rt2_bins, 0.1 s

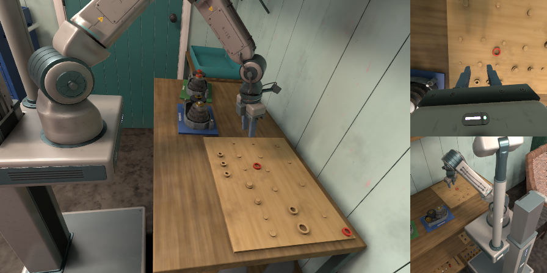R 605 25 908, 20 -3 -98, 15 -99 6, 38. Base. Camera 262 -574 1341, 24 77 -59, 97 -19 15

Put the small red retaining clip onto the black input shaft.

0 138 112 124 128 124 120 168 128 128 128
